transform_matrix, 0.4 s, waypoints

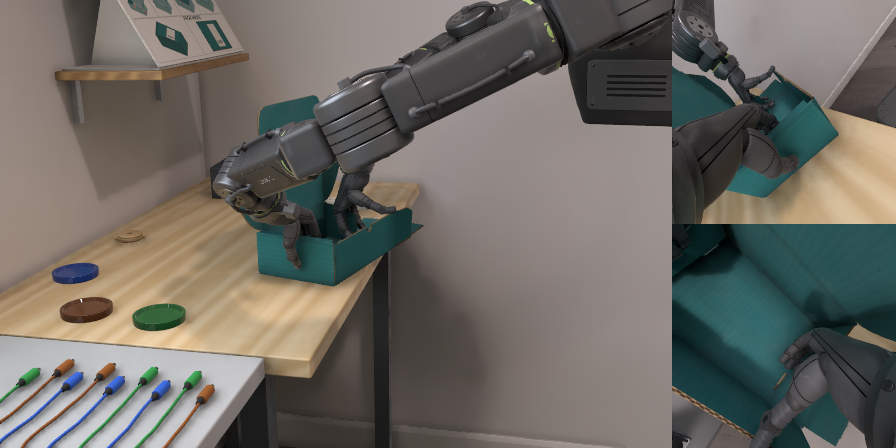R 492 -137 807, -58 8 -81, 80 -10 -58, 81, tips 12 -32 89, 16 64 104, 3 62 105, -10 66 103, -24 61 92. L 534 56 817, -3 -15 -99, 20 97 -16, 24, tips 13 -25 103, 18 -60 105, 3 -63 105, -10 -63 102, -23 -60 92. Base. Camera 20 1153 1221, 37 -89 -28, -93 -38 -3
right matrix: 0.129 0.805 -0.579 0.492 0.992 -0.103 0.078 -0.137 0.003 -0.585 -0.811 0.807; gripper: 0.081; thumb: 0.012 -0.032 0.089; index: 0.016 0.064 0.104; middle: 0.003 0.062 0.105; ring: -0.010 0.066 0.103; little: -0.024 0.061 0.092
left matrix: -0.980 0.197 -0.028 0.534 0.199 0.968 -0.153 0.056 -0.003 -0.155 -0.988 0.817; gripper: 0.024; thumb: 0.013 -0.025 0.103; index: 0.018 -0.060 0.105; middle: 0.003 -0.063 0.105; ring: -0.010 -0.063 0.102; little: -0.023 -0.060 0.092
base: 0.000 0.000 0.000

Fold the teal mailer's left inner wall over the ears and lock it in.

right matrix: 0.130 0.804 -0.581 0.493 0.992 -0.107 0.074 -0.139 -0.002 -0.585 -0.811 0.801; thumb: 0.013 -0.028 0.091; index: 0.015 0.083 0.104; middle: 0.002 0.064 0.106; ring: -0.010 0.067 0.103; little: -0.023 0.061 0.092
left matrix: -0.980 0.190 -0.053 0.535 0.196 0.917 -0.348 0.058 -0.018 -0.351 -0.936 0.817; gripper: 0.003; thumb: 0.014 -0.036 0.101; index: 0.017 -0.050 0.103; middle: 0.003 -0.058 0.104; ring: -0.010 -0.061 0.102; little: -0.023 -0.056 0.092
